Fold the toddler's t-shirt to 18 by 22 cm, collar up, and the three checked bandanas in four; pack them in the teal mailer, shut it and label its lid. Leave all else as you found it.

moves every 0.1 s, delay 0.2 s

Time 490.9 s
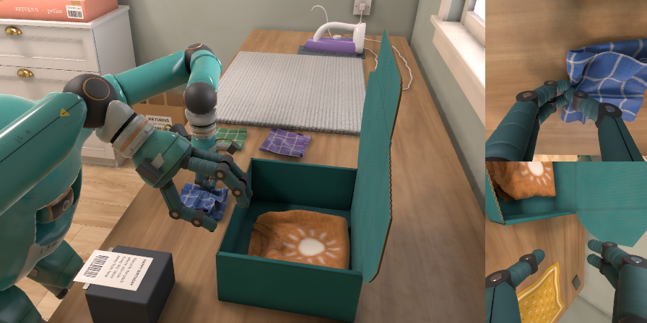C532 R492594371575564483563423486060t500461645i512538647m488538647e409577320 L477652467502600504469504405000t500506644i512498646m488498645e468597539

L503502510t500518501i500480500m500480501
L503501511501500500500t500521502i500478501m500478502
L503500510t500518503i500482502
L503500509t500511501i500492500m500492500
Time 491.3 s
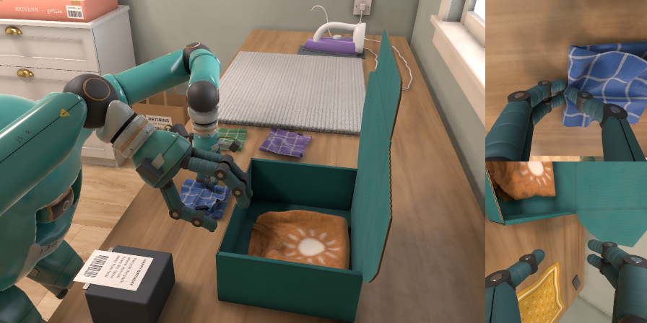C532 R492594371575564483563423486060t500461645i512538647m488538647e409577320 L478652471502600505469505405017t500518644i512483646m488483646e466597542

L503501508t500507501i500498500m500498500
L502501507
L502501507
L502501506
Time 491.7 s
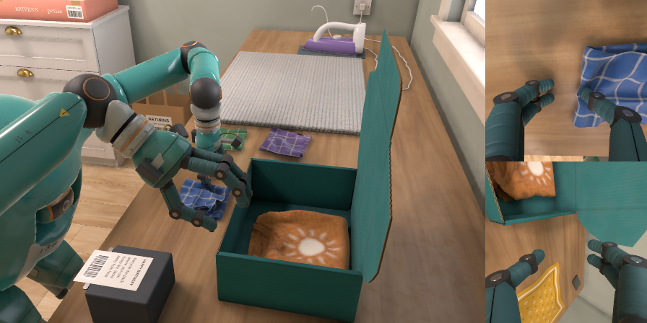C532 R492594371575564483562423486060t500461645i512538647m488538647e409577320 L479652474502600505469505405036t500529646i512475646m488476646e464597545

L502501505t500499500
L501501503t500498500
Lt500497500
L500501501t500496500
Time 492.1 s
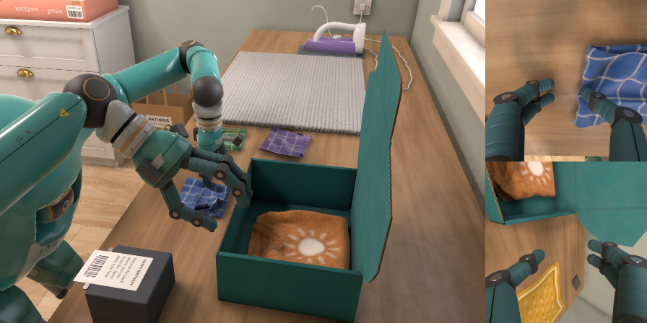C532 R492594371575564483563423486060t500461645i512538647m488538647e409577320 L480652476502600505469505405036t500529646i512476646m488476647e463597547

Lt500496500
hold
Lt500497500
hold
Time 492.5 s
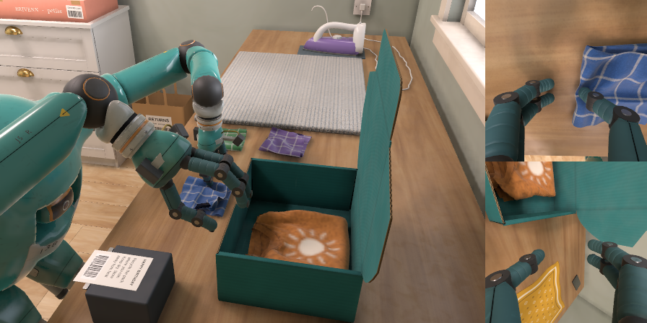C532 R492594371575564483563423486060t500461645i512538647m488538647e409577320 L480652476502600505469505405032t500525646i512476646m488476647e462597547

L500501500499500501500
L500502499497501501500
L500503499496501501500
L500503499496501501500t500501500
L500504499496501501500t500502500
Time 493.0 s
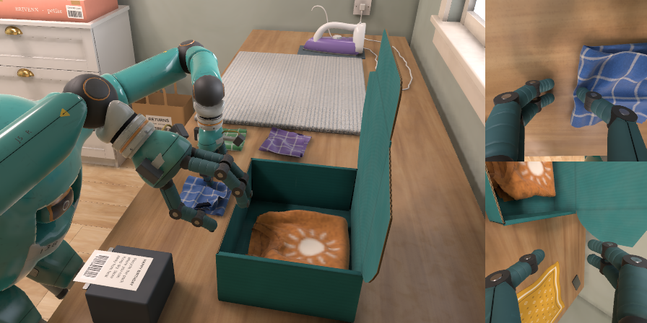C532 R492594371575564483563423487060t500461645i512538647m488538647e409577320 L480652476500600501468501405030t500523645i512476646m488476647e461597548

L500504499496501501500t500503500
L500504499497501501500t500504501
Li500501500
hold
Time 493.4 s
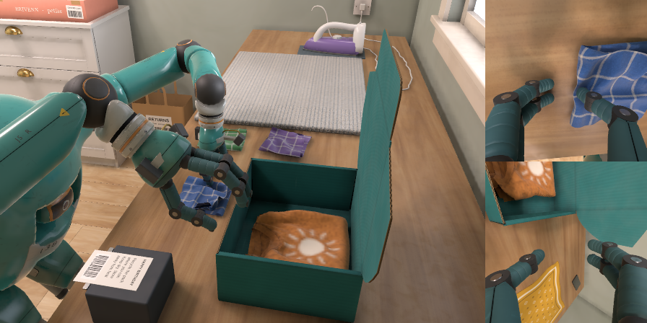C532 R492594371575564483562423487060t500461645i512538647m488538647e409577320 L480653476499600496467496406032t500524645i512475646m488475646e460597550

Lm500501501
Lt500497500i500503501m500503501
L500504498t500495500i500504500m500504500
L499504497t500495500i500505500m500505500
L499504496498500501500t500495500i500505500m500505500
L498504496t500495500i500504500
L498504496498500501500t500495500i500504500m500504500
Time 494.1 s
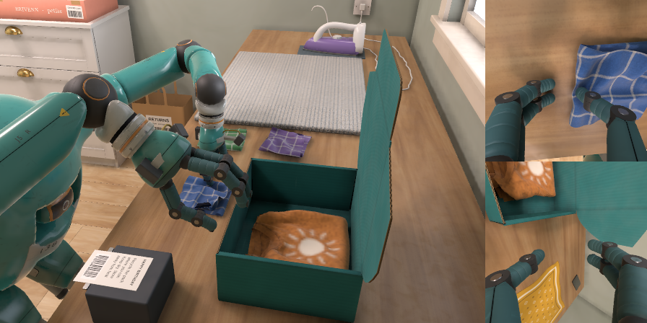C532 R492594371575564483563423486060t500461645i512538647m488538647e409577320 L480653475499600496467496406025t500521645i512478646m488478646e460598550

L498504496498501501500t500495500i500504500m500504500
L499504496498501501500t500495500i500504500
L499504496498500501500t500495500i500504501m500504501
L499503496497500501500t500495500i500504501m500503501
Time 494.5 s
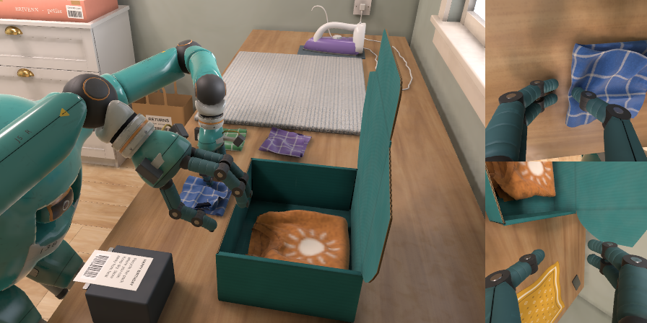C532 R492594371575564483562423486060t500461645i512538647m488538647e409577320 L479653474498600494467493406016t500515645i512482646m488482646e460598550

L499503497497500501500t500495500i500504500m500504500
L499504497498500501500t500495500i500505500m500504500
L499504498498500501500t500495500i500505500m500504500
Lt500495500m500504501
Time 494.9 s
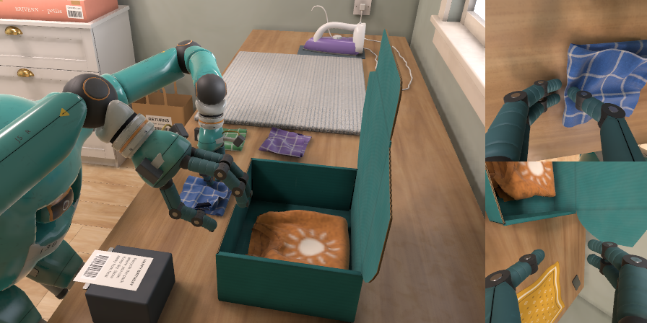C532 R492594371575564483562423487060t500461645i512538647m488538647e409577320 L479653473497600491467490406006t500509645i512487646m488486646e460598550

Lt500495500i500504500m500504500
Lt500497500i500504500m500504500
Lt500500499i500505500m500505500
Li500506500
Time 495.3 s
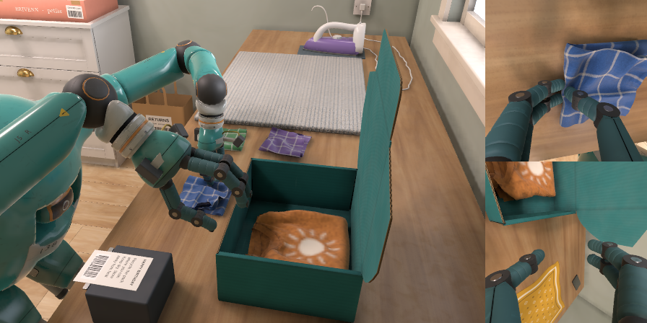C532 R492594371575564483562423486060t500461645i512538647m488538647e409577320 L479653472497599489467489406000t500505646i512491647m488489647e460598551

Li500506500m500505500
Lt500499500i500506500m500505500
L499504499t500499500i500506500m500506500
Lm500506499
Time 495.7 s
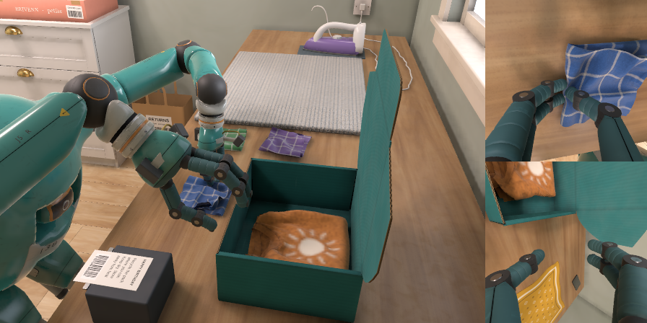C532 R492594371575564483562423487060t500461645i512538647m488538647e409577320 L479653473497599489467489406000t500508646i512494647m488493647e459598551

Lt500493497i500506497m500505498
L499504499t500480490i500515492m500514493
L499502499499500501500t500470482i500523487m500522488
L499498500497500502500t500467478i500526484m500525485
L500493501495500502500t500469479i500526485
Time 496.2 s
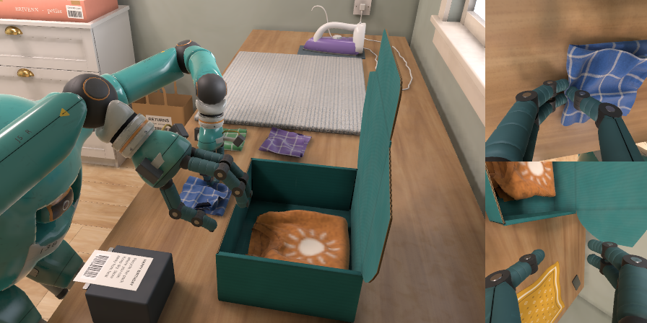C532 R492594371575564483563423486060t500461645i512538647m488538647e409577320 L479653472497599489467488406000t500508646i512496647m488495647e459598551

L500488501493500502500
L500485501491501503500
L501484500490501504500m500523486
L501485501490500503500
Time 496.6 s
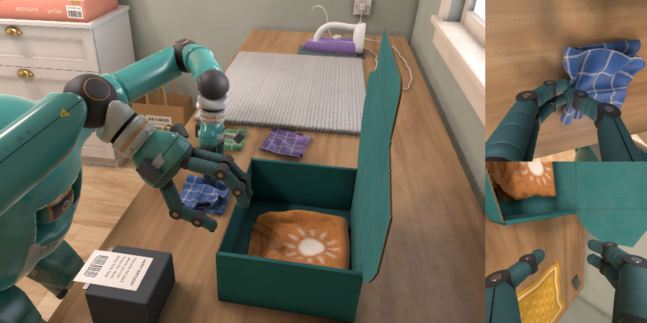C532 R492594371575564483563423486060t500461645i512538647m488538647e409577320 L478649473493598481468480408000t500506645i512496647m488497647e456597555

L500486501491500503500
L500489501493500503500
L500493500495500502500
L500496500
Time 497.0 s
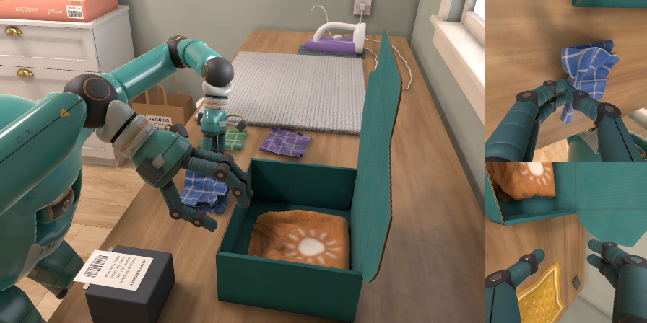C532 R492594371575564483562423487060t500461645i512538647m488538647e409577320 L478642473488594467469465412000t500506645i512496647m488497647e451596558

hold
hold
hold
L500495498499500500500
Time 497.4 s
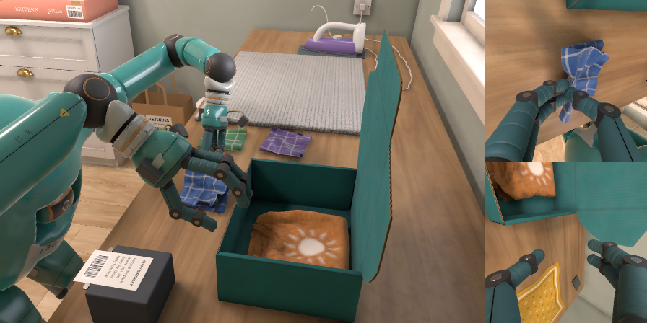C532 R492594371575564483563423486060t500461645i512538647m488538647e409577320 L478641473487593464469462413000t500506645i512496647m488497647e450596559

L499488495497500501500
L498481491496500502500
L498475489496500502500e504494495
L498470488495499501500e503492495
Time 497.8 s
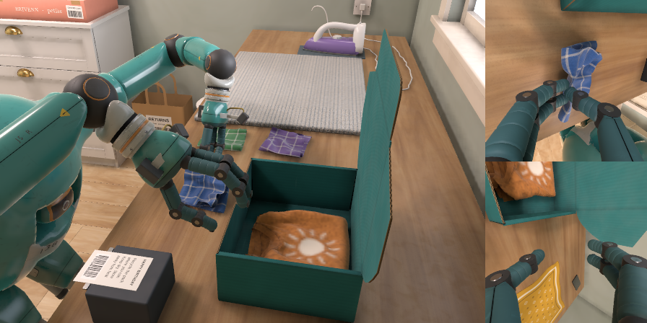C532 R492594371575564483563423486060t500461645i512538647m488538647e409577320 L478636470486591461470459414000t500506645i512496647m488497647e451595558

L498468488495498501500e503494496
L499466488495495502500e504493494
L501464487496492502500
L503465486497490501500
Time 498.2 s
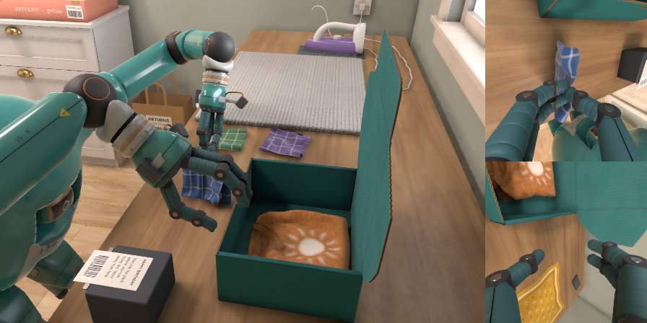C532 R492594371575564483563423487060t500461645i512538647m488538647e409577320 L478622465486588454474452416000t500506645i512496647m488497647e453592556

L505467486497489501500
L506472487496489500500
L507477487497488500500
L507480486497486500500
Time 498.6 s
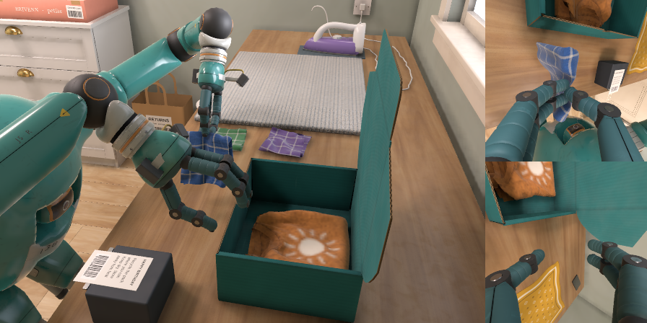C532 R492594371575564483563423486060t500461645i512538647m488538647e409577320 L480608459493585448488448416000t500506645i512496647m488497647e456589552

L508482485497485500500
L508484485497485499500
L509485485498484499500
L510486485498484500500
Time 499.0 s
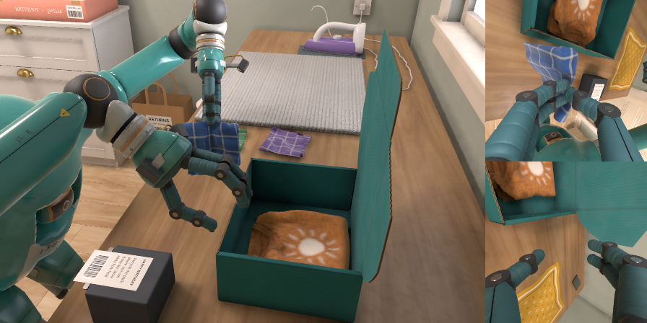C532 R492594371575564483563423486060t500461645i512538647m488538647e409577320 L483600452505583445506444417000t500506645i512496647m488497647e458586548

L511487484497484500500e503489490
L512489484497484499500
L512490484498484499500
L512493484498485499500
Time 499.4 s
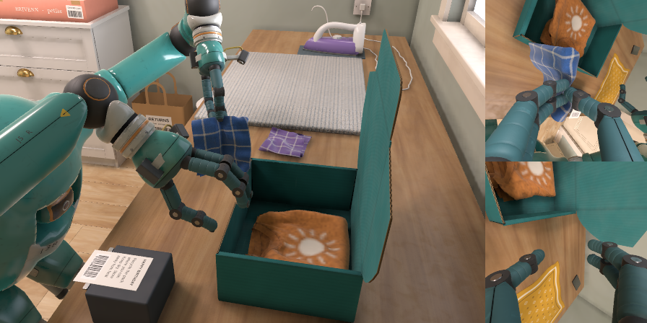C532 R492594371575564483563423487060t500461645i512538647m488538647e409577320 L488594446519581444525441423000t500506645i512496647m488497647e460581543

L513495484497484499500
L514497485498484499500
L514499484498484499500
L515500483498484499500
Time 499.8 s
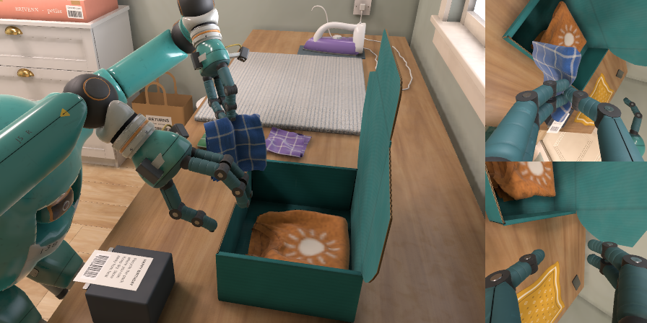C532 R492594371575564483563423487060t500461645i512538647m488538647e409577320 L494592439532579448541439433000t500506645i512496647m488497647e463578536

L516501483499484499500
L517500483499484499500
L518501482499484499500
L519501482499485498500
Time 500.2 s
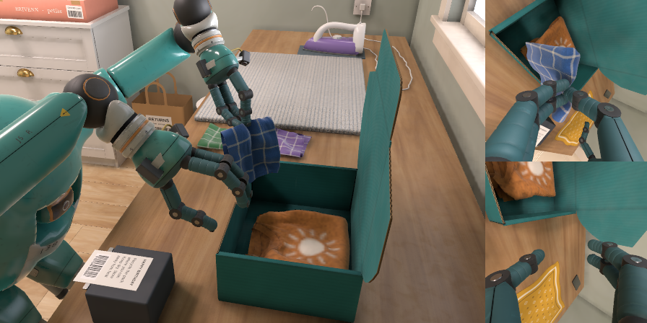C532 R492594371575564483563423486060t500461645i512538647m488538647e409577320 L502592431545578456555437445000t500505645i512496647m488497647e466575526

L520501483499485498500
L521502483499484498500
L521502483499484498500e503492471
L522502484499484499500e502494471
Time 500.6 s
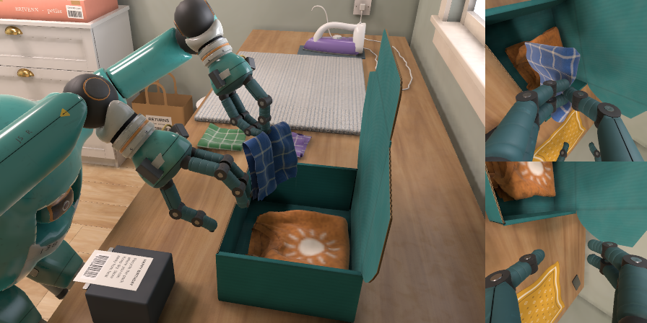C532 R492594371575564483563423487060t500461645i512538647m488538647e409577320 L511592424556576466565435460000t500505645i512496647m488497647e469573514

L523503485499485499500e502496470
L526507484499488499500
L527510484499491499500
L528517485500492500500
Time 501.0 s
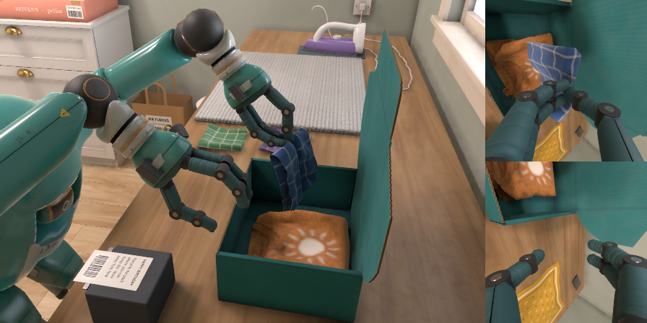C532 R492594371575564483563423486060t500461645i512538647m488538647e409577320 L521594417563574478570433476000t500505645i512496647m488497647e470571501

L529521487500492500500
L529522489500493500500
L527522492500495500500
L523523494
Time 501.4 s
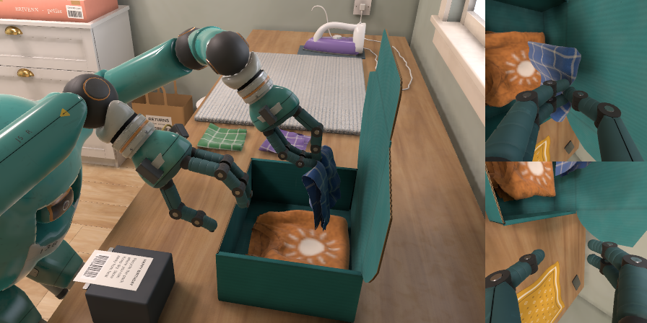C532 R492594371575564483563423486060t500461645i512538647m488538647e409577320 L534602412565575486573434484000t500505645i512496647m488497647e472576489

L520522495
L515518497
L510513498
L505507499
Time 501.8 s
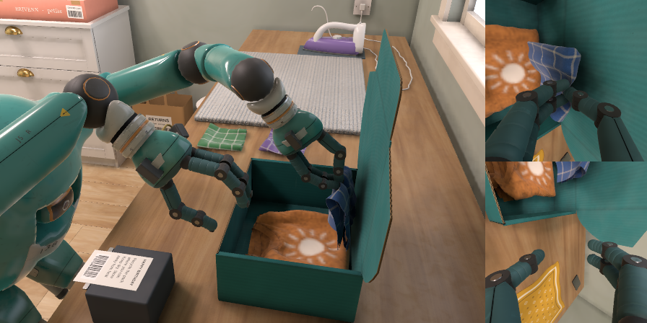C532 R492594371575564483563423487060t500461645i512538647m488538647e409577320 L542611410565575487573434485000t500505645i512496647m488497647e474581485

hold
hold
hold
hold
L499501500
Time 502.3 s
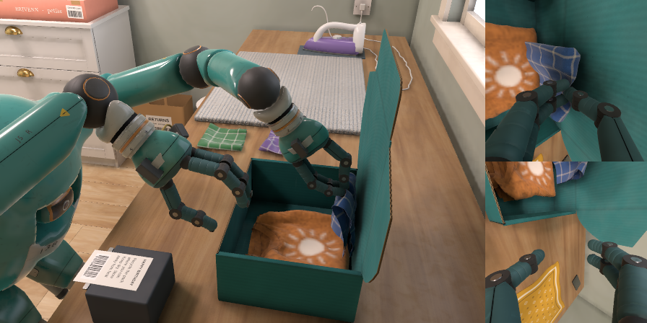C532 R492594371575564483563423486060t500461645i512538647m488538647e409577320 L544613409565575487573433485000t500505645i512496647m488497647e474582484

L499503500
L498506500
L496509501
L494512501
L492513502
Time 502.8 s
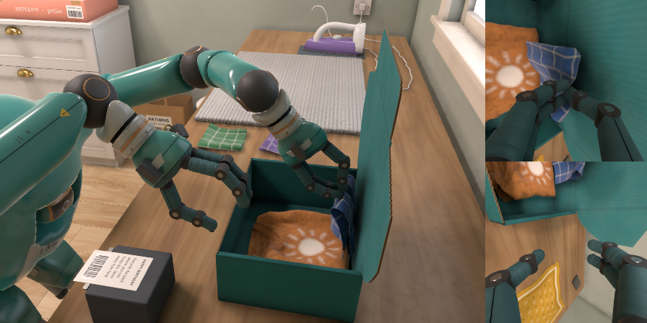C532 R492594371575564483563423486060t500461645i512538647m488538647e409577320 L542615410565575487573433485000t500505645i512496647m488497647e475583485

L491514502
L490513502
L489514502
L489513503
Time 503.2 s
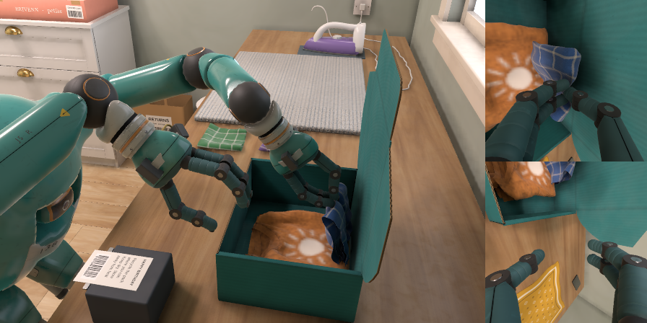C532 R492594371575564483563423486060t500461645i512538647m488538647e409577320 L539621410565575487573433485000t500505645i512496647m488497647e476585489

L490513503500499501500
L489513502
L489513502501500502500e500500505
L489513503
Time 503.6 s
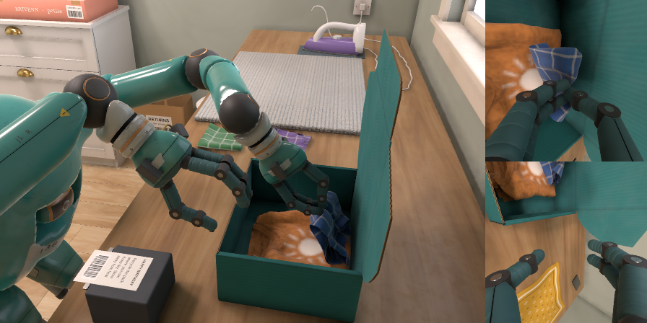C532 R492594371575564483563423486060t500461645i512538647m488538647e409577320 L534627411565575487574434486000t500505645i512496647m488497647e477587492

L489512503500500502500
L489513502500500504500
L489512502501500505500
L489512503501500505500
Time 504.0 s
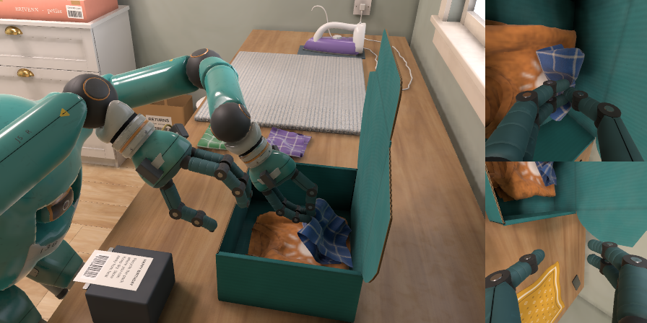C532 R492594371575564483563423486060t500461645i512538647m488538647e409577320 L529633412562577487576437485000t500505645i512496647m488497646e477587494

L488512502501500505500
L489512502501500506500
L490513502501500507500
L491513502502500508500
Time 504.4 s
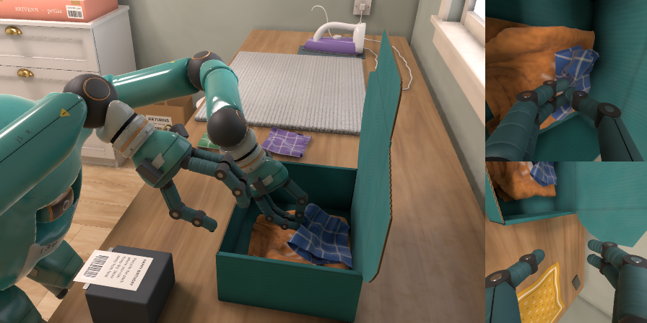C532 R492594371575564483563423486060t500461645i512538647m488538647e409577320 L524638414556582488581443484000t500505645i512496647m488497646e477589494

L492512502502500508500
L494508501501500506500
L496506501501500505500
hold
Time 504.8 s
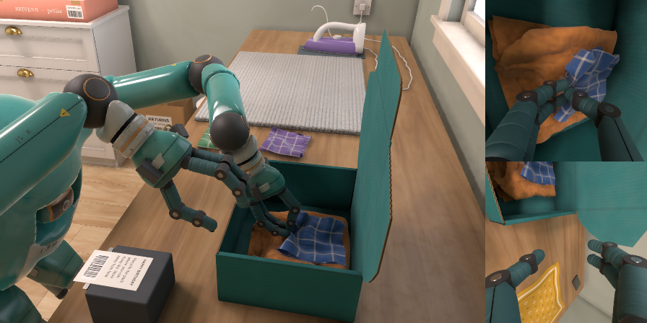C532 R492594371575564483563423486060t500461645i512538647m488538647e409577320 L520643414547588490586452483000t500506645i512497647m488497646e478591494

hold
hold
L499499499500500502500
L497498499501500504500
L496496500501500506500
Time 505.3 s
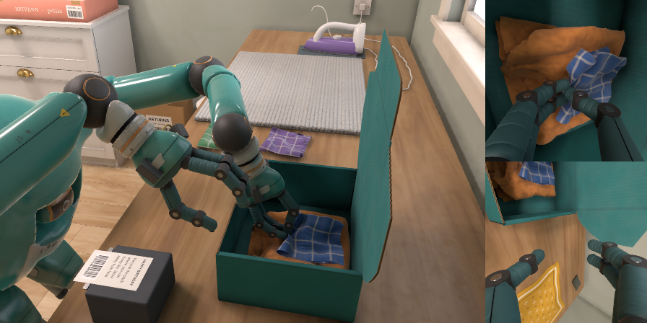C532 R492594371575564483563423486060t500461645i512538647m488538647e409577320 L520644415544589491587455482000t500506645i512497647m488497646e478591493

L494495500501500509500
L494495500502500510500
L494496499503500511500
L493497499502500511500
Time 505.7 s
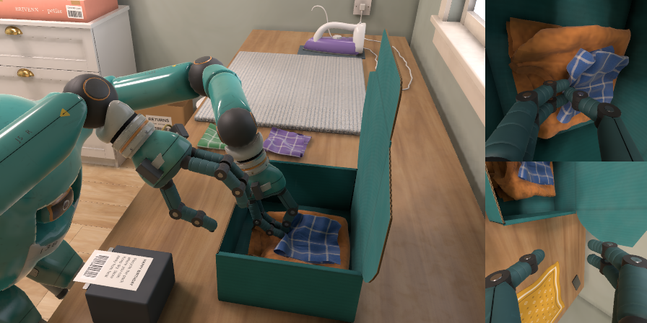C532 R492594371575564483563423486060t500461645i512538647m488538647e409577320 L517642415534594492592465482000t500506645i512497647m488497646e478591491

L493499500502500511500
L494501500502500511500
L494501499502500511500
L494502500502500511500
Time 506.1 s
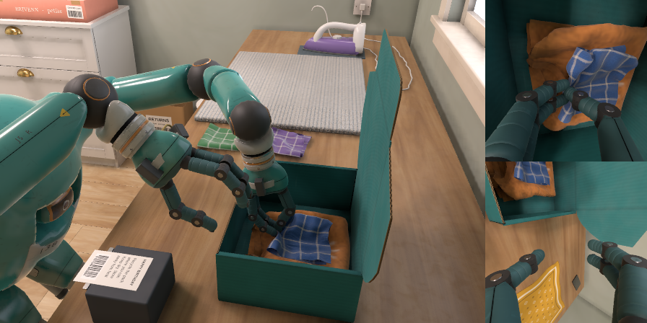C532 R492594371575564483563423487060t500461645i512538647m488538647e409577320 L514642415519598496596481481000t500506645i512497647m488497646e478592486

L494503500502500510500
L496503500502500508500
L497502500501500505500
L499501500
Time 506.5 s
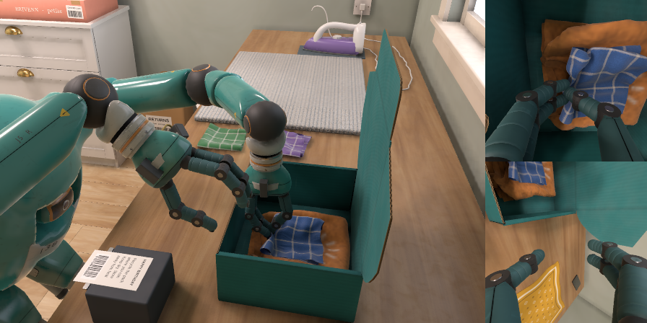C532 R492594371575564483563423486060t500461645i512538647m488538647e409577320 L511643414503600499598497481000t500506645i512497647m488497646e477594482

hold
hold
L500501500501500501500
L499503500
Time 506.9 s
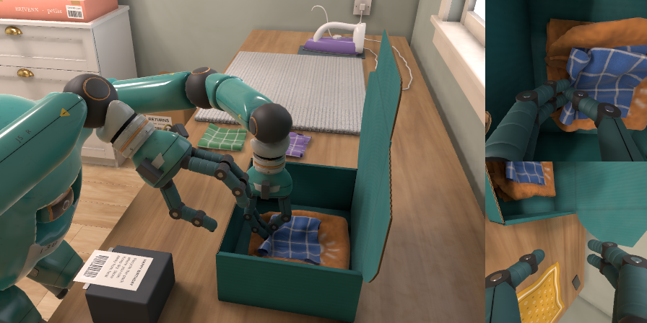C532 R492594371575564483563423487060t500461645i512538647m488538647e409577320 L511643414500600499598500481000t500506645i512497647m488497646e477594481

L499505500500500502500
L499506501500500502500
L498507501500500502500
L498507500501500502500
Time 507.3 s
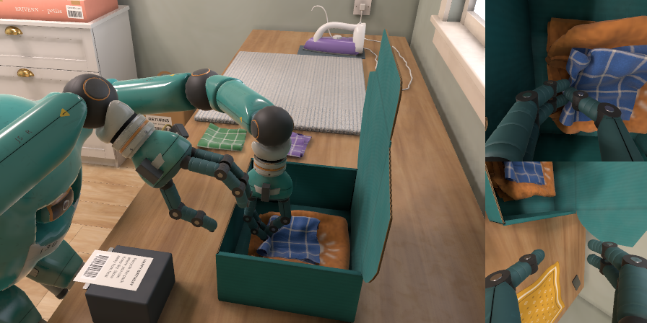C532 R492594371575564483563423486060t500461645i512538647m488538647e409577320 L510645415498600500598502481000t500506645i512497647m488497646e477595481

L499505500501500502500
L499504500
L499502501500500501500
hold
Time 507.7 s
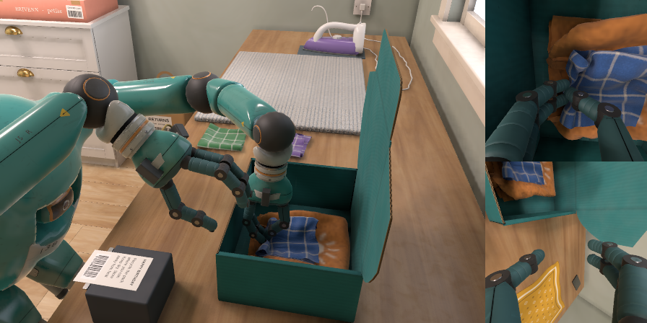C532 R492594371575564483563423486060t500461645i512538647m488538647e409577320 L510647415495600501598505480000t500506645i512497647m488497646e477596480

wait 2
L501500500t500472482i500523487m500521488
L501500500500500501500t500484490i500511493m500509494
L501500499t500502498i500495498m500494499
L501500499500500501500t500512500i500486500m500486501
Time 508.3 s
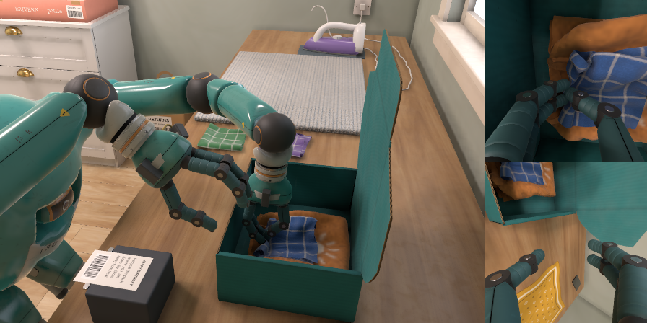C532 R492594371575564483563423486060t500461645i512538647m488538647e409577320 L510647415495600501598505480000t500506645i512497647m488497646e477597480

L501499500500500502500t500513501i500486500m500486501
Li500489501m500489501
L501500499500500501500t500504500i500496500m500496500
L501500499501500501500
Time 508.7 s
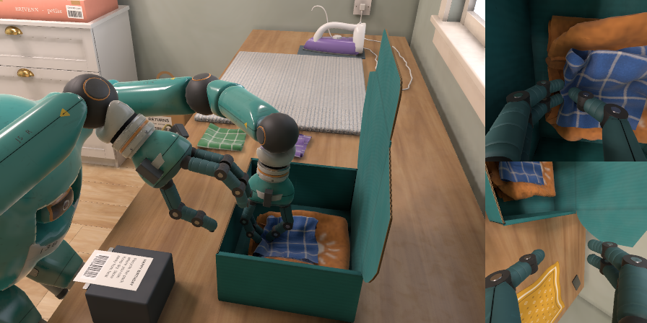C532 R492594371575564483563423486060t500461645i512538647m488538647e409577320 L510647415492600501598508481014t500517645i512485646m488485646e477597479

Lt500499500
hold
hold
L500498500
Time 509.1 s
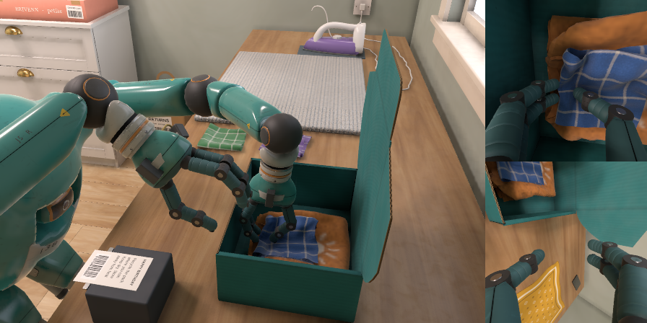C532 R492594371575564483563423486060t500461645i512538647m488538647e409577320 L510647414491600502598509481018t500518645i512483646m488482646e477597477

L500495500500500499500
L501491500
L501489500499500499500
L501487500499500497500
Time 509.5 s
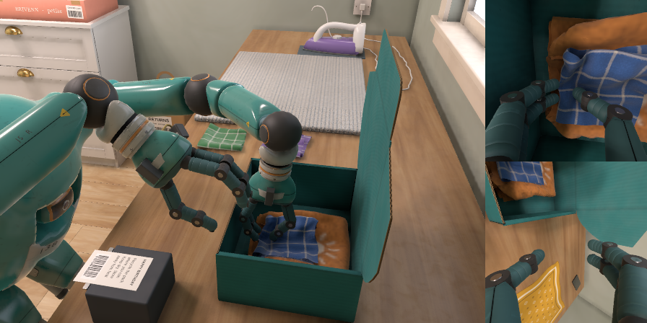C532 R492594371575564483563423486060t500461645i512538647m488538647e409577320 L511645415492600502598508481018t500518645i512483646m488482646e477596477

L503486501499500495500
L504487502499500494500
L504488503499500494500
L504488504499500495500
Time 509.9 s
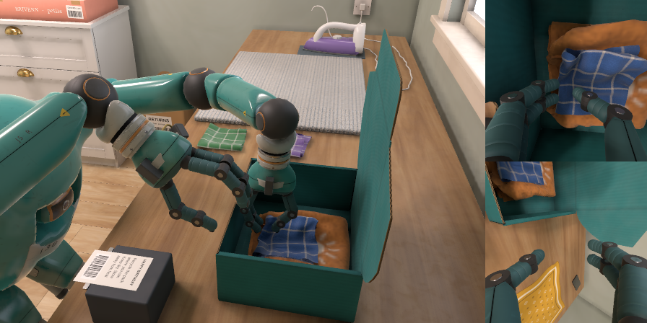C532 R492594371575564483563423486060t500461645i512538647m488538647e409577320 L512639415499600500598501481018t500518645i512483646m488482646e476592479

L505489505499500495500
L504492504499500496500
L503495503
L502497501500500499500
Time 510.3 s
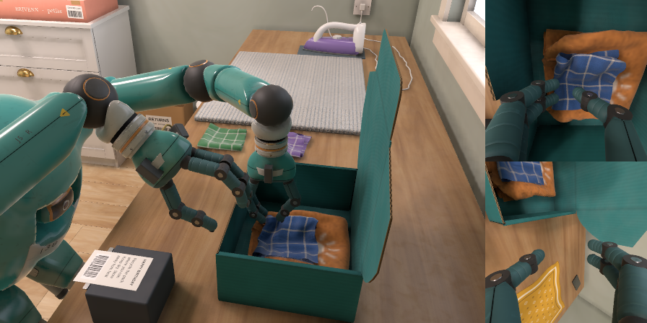C532 R492594371575564483563423486060t500461645i512538647m488538647e409577320 L514635417506600499598494480018t500518645i512483646m488482646e476590483

hold
L500500500
hold
L500499501t500505500i500495500m500496500
L500492502500498500500
L500482503500496500500m500496500
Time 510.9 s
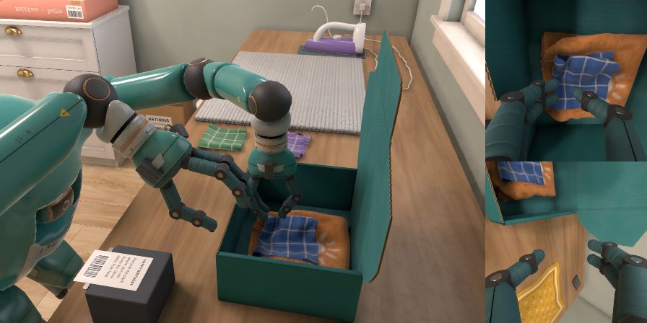C532 R492594371575564483563423486060t500461645i512538647m488538647e409577320 L514634417507600499598493480018t500518645i512483646m488482646e476589483

L501472507500494499500t500502500
L502467511500492499500
L503470516500489499500
L504477521500487499500
